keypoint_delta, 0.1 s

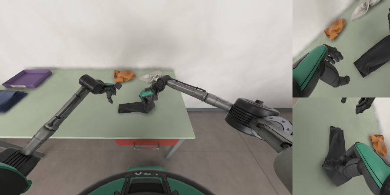R 1 515 404, 8 100 -3, -94 8 34, 1, tips 17 37 125, 21 54 127, 1 50 126, -13 47 121, -28 49 110. L -207 450 400, 0 100 -1, 0 -1 -100, 52, tips 15 -13 124, 21 -80 125, 4 -81 125, -13 -81 121, -28 -83 110. Base. Head 0 46. Camera 1388, 0 75 66, 100 0 0

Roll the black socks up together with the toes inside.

R484501504508498503516499497t504544475i497470485m504487493r500500500l500500500 L500500500500500504500500495t500501500i500500500m500500500r499500500l500500500 B500500500 E500500
